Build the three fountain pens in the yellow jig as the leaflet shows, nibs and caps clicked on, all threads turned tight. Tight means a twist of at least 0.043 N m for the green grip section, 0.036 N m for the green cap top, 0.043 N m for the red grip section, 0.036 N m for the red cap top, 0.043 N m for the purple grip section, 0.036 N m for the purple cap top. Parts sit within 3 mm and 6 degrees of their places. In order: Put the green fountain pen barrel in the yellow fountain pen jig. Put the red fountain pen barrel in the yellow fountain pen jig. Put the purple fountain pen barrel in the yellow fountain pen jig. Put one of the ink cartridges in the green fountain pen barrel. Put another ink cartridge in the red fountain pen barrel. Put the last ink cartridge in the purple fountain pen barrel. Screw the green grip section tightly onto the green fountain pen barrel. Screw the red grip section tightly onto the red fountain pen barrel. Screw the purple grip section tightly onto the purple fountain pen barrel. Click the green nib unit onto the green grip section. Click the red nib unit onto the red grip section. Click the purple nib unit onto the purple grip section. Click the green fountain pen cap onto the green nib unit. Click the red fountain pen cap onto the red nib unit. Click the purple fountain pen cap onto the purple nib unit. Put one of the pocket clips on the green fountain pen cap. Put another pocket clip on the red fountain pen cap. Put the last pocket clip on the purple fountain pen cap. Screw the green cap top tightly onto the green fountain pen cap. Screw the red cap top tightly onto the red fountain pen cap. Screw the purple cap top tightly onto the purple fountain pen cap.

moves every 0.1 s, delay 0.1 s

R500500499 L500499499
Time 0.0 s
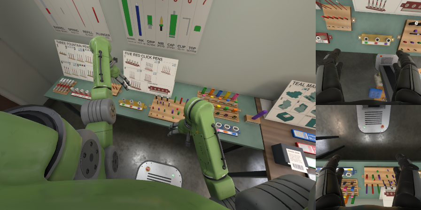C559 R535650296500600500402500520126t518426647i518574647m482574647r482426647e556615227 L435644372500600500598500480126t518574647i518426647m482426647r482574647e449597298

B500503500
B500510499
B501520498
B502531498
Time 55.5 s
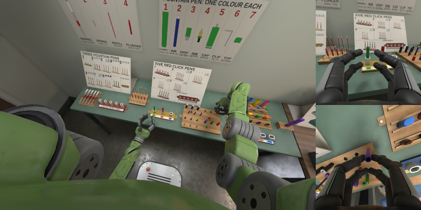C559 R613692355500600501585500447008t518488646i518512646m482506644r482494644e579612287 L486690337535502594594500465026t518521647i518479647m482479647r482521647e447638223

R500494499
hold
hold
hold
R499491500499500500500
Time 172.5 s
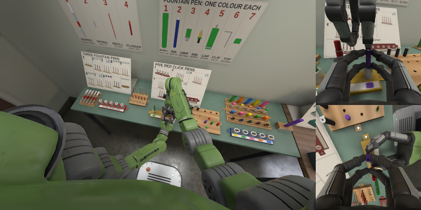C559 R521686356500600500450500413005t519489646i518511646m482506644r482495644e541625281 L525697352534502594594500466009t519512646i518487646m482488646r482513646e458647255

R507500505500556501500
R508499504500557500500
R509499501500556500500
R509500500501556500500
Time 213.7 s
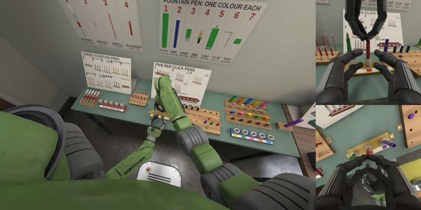C559 R507682352500600500583500444002t519490647i518508647m482506646r482494646e535619280 L504695340534502594594500466025t518520647i518479646m482480646r482521647e442645238

hold
hold
hold
hold
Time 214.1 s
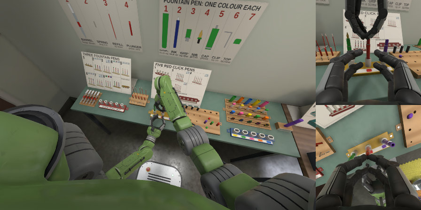C559 R507681352500600500583500444002t519490647i518508647m482506646r482494646e535619281 L504695340534502594594500466025t518520647i518479646m482480646r482521647e442645238

R500502499
R500504499t500506497i500491496m500493497r500507497
R501503499500499500500t500502499i500497499m500498499r500502499
R501500499501498500500t500499500i500501500m500501500r500499500
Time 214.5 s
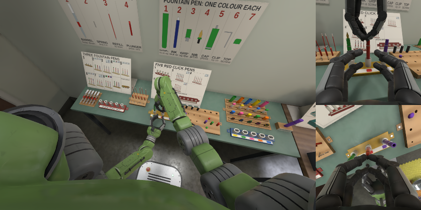C559 R507682352500600500583500444002t519490647i518508647m482506646r482494646e535619281 L504695340534502594594500466025t518520647i518479646m482480646r482521647e442645238

R501500498t500499500m500501500r500499500
R501499498t500498500i500502500m500502500r500498500
R501492499t500498500i500502500m500502500r500498500
R503484498t500496500i500506500m500506500r500494500
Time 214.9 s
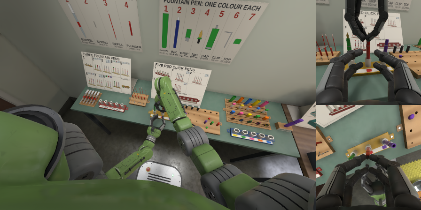C559 R507681352500600500584500446007t519487647i518510647m482508646r482492646e535619280 L504695340534502594594500466025t518520647i518479646m482480646r482521647e442645238

R513480493t500497499m500506500r500494500
R525483487
R537497482
R546512479t500501500i500500499
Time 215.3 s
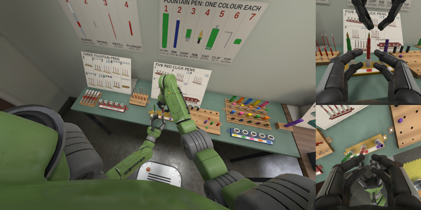C559 R517675348500600501584501446015t519484646i518515647m482514646r482486646e541620274 L504695340534502594594500466025t518520647i518479646m482480646r482521647e442645238

R550521477
R549522477499501500500
R548523478r500499500
R547523478
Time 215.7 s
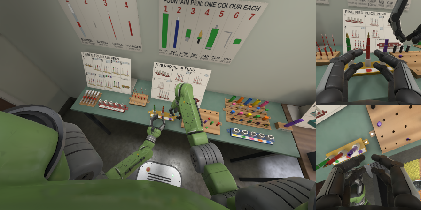C559 R538685340499600500583501445013t519485646i518515646m482514646r482486646e549626263 L504695340534502594594500466025t518520647i518479646m482480646r482521647e442645238

R548523477
R547522477
R546523478
R544523479
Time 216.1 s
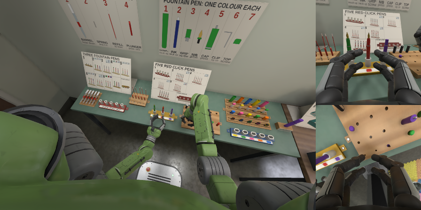C559 R556693332499600500583501445013t519485646i518515646m482514646r482485646e553629256 L504695340534502594594500466025t518520647i518479646m482480646r482521647e442645238

R534522484
R524522488500501499500
R512520494
R503517498
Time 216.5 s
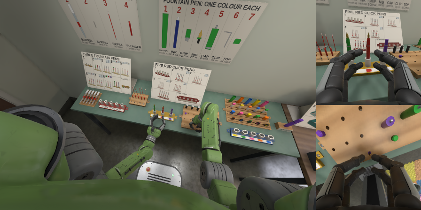C559 R569704326499600500583501444013t519485646i518515646m482514646r482485646e556633251 L504695340534502594594500466025t518520647i518479646m482480646r482521647e442645239

R500510500
hold
R499501498
R499500498
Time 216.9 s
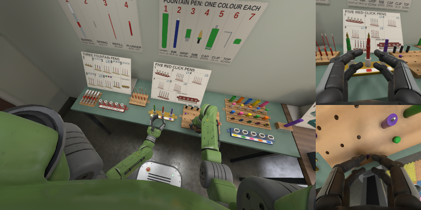C559 R569707326500600500583500444013t519485646i518515646m482514646r482485646e556633251 L504695340534502594594500466025t518520647i518479646m482480646r482521647e442645238

hold
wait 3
R499499500
hold
hold
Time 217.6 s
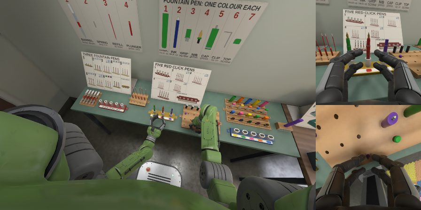C559 R569707326500600500583500444013t519485646i518515646m482514646r482485646e556633251 L504695340534502594594500466025t518520647i518479646m482480646r482521647e442645238

R500500499
hold
Rt500502500i500498500m500498500r500502500
R500500499t500504500i500496500m500496500r500504500
R499501499t500504500
Rt500504500i500496500m500496500r500504500
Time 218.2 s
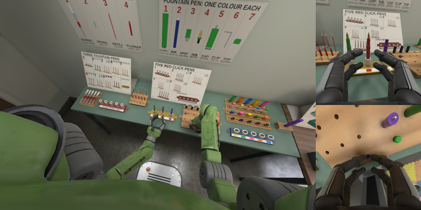C559 R569707326500600500583500444010t519487646i518513646m482513646r482487646e556634251 L504695340534502594594500466025t518520647i518479646m482480646r482521647e442645238

Rt500504500i500496500m500496500r500504500
Rt500504500i500496500m500496500r500504500
Rt500499500i500501500m500496500r500504500
R500499499m500496500r500504500
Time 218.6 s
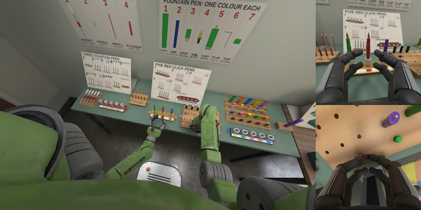C559 R569707326500600500583500444004t519491647i518511647m482508646r482492646e556634251 L504695340534502594594500466025t518520647i518479646m482480646r482521647e442645239

R500498499t500503498i500496498m500499499r500501499
R500496499t500507498i500490497m500494497r500506497
R500495499t500509497i500488495m500491495r500509495
R500495499i500489496
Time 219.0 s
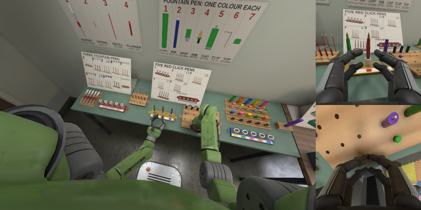C559 R569706326500600500583500444002t519491646i518510647m482506646r482493646e556633250 L504695340534502594594500466025t518520647i518479646m482480646r482521647e442645238

R500495499
hold
hold
hold
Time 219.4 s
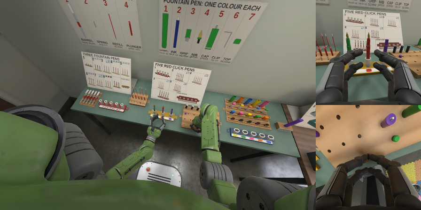C559 R569705326500600500583500444002t519492646i518510647m482506645r482494645e556633250 L504695340534502594594500466025t518520647i518479646m482480646r482521647e442645238

R498492501e500494501 Le500501500
R494485503
R485479506
R476475511
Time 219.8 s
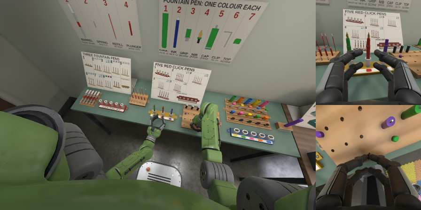C559 R567701327500600500583500444002t519492646i518510647m482506645r482494645e555631251 L504695340534502594594500466025t518520647i518479646m482480646r482521647e442645238

R467474517
R460475521
R456476523
R456477523
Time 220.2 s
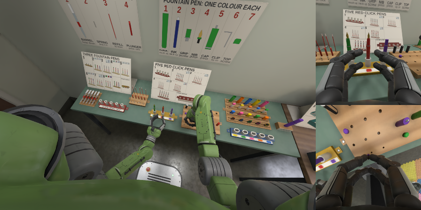C559 R552690334500600500583500444002t519492646i518510647m482506645r482494645e552627259 L504695340534502594594500466025t518520647i518479646m482480646r482521647e442645239

R456477523
R457477522
R460479520
R465483517
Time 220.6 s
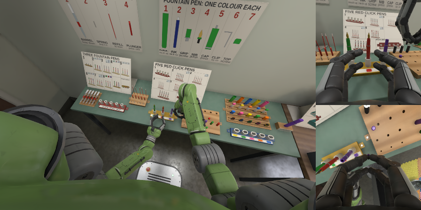C559 R534681344500600500583499444002t519492646i518510647m482506645r482494645e546622269 L504695340534502594594500466025t518520647i518479646m482480646r482521647e442645238

R473489513
R482496508
R492499504
R498501501
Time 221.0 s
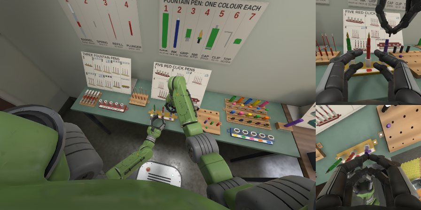C559 R523677349500600500583499444002t519492646i518510647m482506645r482494645e543620275 L504695340534502594594500466025t518520647i518479646m482480646r482521647e442645238

hold
hold
hold
hold
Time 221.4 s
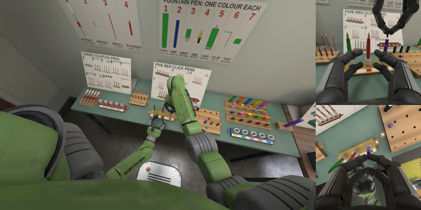C559 R523678349500600500583500444002t519492646i518510647m482506645r482494645e543620275 L504695340534502594594500466025t518520647i518479646m482480646r482521647e442645238

hold
R501502498
R501504498
R501507498
R501509499
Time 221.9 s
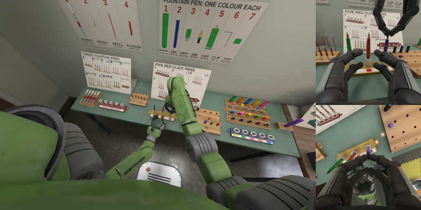C559 R523680349500600500583500444002t519492646i518510647m482506645r482494645e543621275 L504695340534502594594500466025t518520647i518479646m482480646r482521647e442645238

R500507499
hold
hold
hold
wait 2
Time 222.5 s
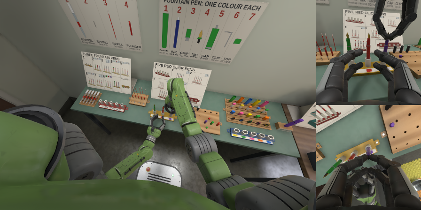C559 R523681349500600500583500444002t519492646i518510647m482506645r482494645e543621275 L504695340534502594594500466025t518520647i518479646m482480646r482521647e442645238

R501499498
hold
R501499499
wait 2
R500502499
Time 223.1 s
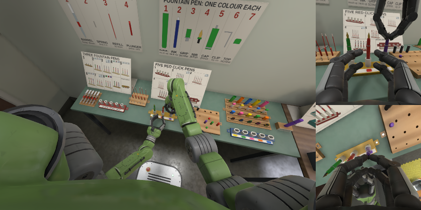C559 R523681349500600500583500444002t519492646i518510647m482506645r482494645e543621274 L504695340534502594594500466025t518520647i518479646m482480646r482521647e442645238

R500505499
R500506499
R501508498
R501510498
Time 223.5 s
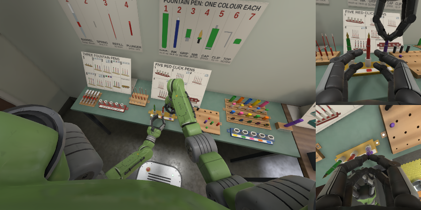C559 R523682350500600501583500444001t519492646i518510646m482506645r482494645e543622275 L504695340534502594594500466025t518520647i518479646m482480646r482521647e442645238

R501512497
hold
hold
R501506497t500505498i500491497m500494498r500506498
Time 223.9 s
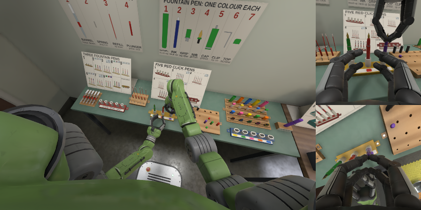C559 R523683351500600502583501444001t518493646i518510646m482506645r482494645e543622275 L504695341534502594594500466025t518520647i518479646m482480646r482521647e442645239

R501502497
R501498497
R501494498t500507497i500489496m500492496r500508496
hold
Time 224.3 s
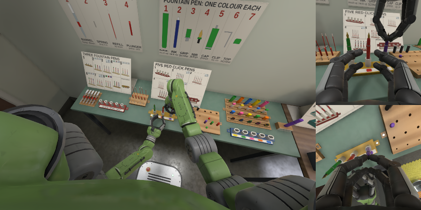C559 R523682349500600501583500444002t518492646i518510646m482506646r482494646e543622274 L504695340534502594594500466025t518520647i518479646m482480646r482521647e442645238

R500496498
hold
hold
hold
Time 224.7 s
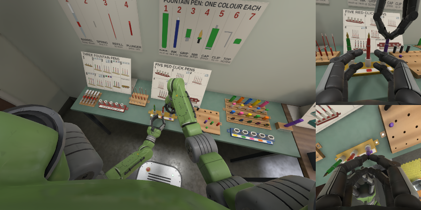C559 R523681349500600500583500444002t518492646i518510646m482505645r482494645e543621274 L504695340534502594594500466025t518520647i518479646m482480646r482521647e442645238

hold
R500502499
R500504499t500505498i500492497m500494498r500506498
R501503499500499500500t500502499i500497499m500498499r500502499
R501500499500498500500t500499500i500501500m500501500r500499500
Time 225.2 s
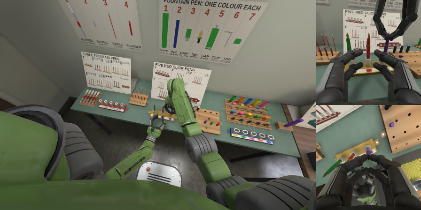C559 R523682349500600500583500444002t518492646i518510647m482506646r482493646e543622274 L504695340534502594594500466025t518520647i518479646m482480646r482521647e442645238

Rt500499500i500501500m500501500r500499500
R500499499t500498500i500502500m500502500r500498500
R500492499t500498500i500502500m500502500r500498500
R502484498
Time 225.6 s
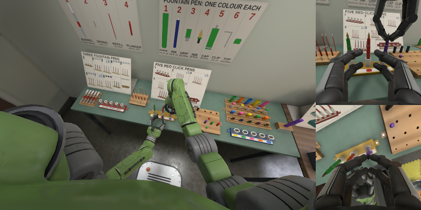C559 R523682349500600500584500446006t518489647i518512647m482508646r482492646e543621274 L504695340534502594594500466025t518520647i518479646m482480646r482521647e442645238

R513479496t500493500i500507500m500509500r500492500
R525480493t500492500m500510501r500491501
R539491489r500492501
R549505487m500505501
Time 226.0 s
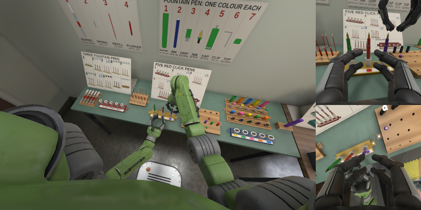C559 R529674348500600500584500446018t518483647i518517647m482514646r482485646e545620272 L504695340534502594594500466025t518520647i518479646m482480646r482521647e442645238

R553514486
R553516487
R552516487m500501500r500499500
R552516487500501499500
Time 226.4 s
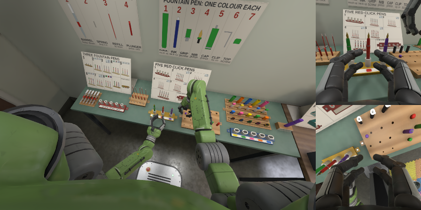C559 R553680343499600500584501446022t518481647i518519647m482519647r482481647e554623265 L504695340534502594594500466025t518520647i518479646m482480646r482521647e442645238

R552516487
R552516486
R552516486
R551517487
